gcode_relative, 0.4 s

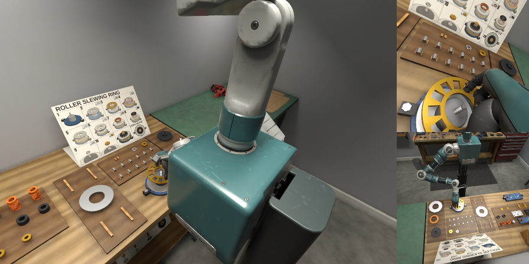R 413 -135 79, 5 11 -99, 97 -25 2, 45, tips 15 6 124, 15 87 125, 6 45 63, -10 43 56, -22 42 51. Base. Camera -78 294 757, 49 -66 -57, -75 -65 11

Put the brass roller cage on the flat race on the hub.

G91 G1 X0.3 Y-0.2 Z-26.8 A0.0 B0.0 C0.0 S29.8
